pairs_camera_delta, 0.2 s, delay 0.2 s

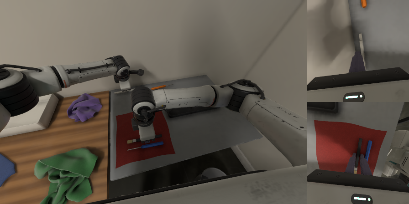R -30 162 498, 0 64 77, 21 75 -63, 18. L -168 -96 688, -13 19 97, 23 96 -15, 0. Base. Head -9 50. Camera 1301, 0 -64 -77

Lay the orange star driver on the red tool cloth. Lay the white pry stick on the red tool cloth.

R: position x=+19 y=-61 z=-22 rotation rx=+1.1 ry=-0.4 rz=-0.3 grip=+8 | L: position x=+0 y=+0 z=+0 rotation rx=+0.0 ry=+0.0 rz=+0.0 | base forward=+0 left=+0 turn_left=+0.0
